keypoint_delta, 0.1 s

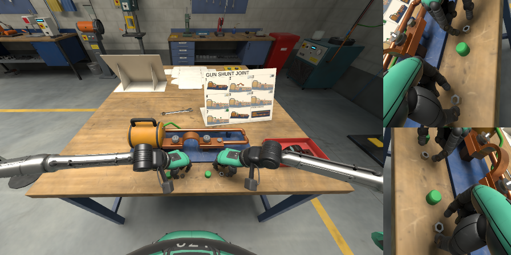R 127 502 248, 0 100 0, -83 0 55, 18, tips 15 24 124, 15 71 125, 6 44 74, -10 40 66, -22 39 59. L -38 502 241, 1 100 -1, -81 1 -59, 17, tips 15 -24 124, 15 -69 126, 7 -43 74, -10 -40 66, -22 -39 59. Base. Head 0 42. Camera 521, 0 70 71, 100 0 0

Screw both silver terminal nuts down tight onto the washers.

R500514501497501502503501496t500502500i500497500m500500500r500500500l500500500 L499514500504499503497500498t500498500i500503500m500499499r500500500l500500500 B500500500
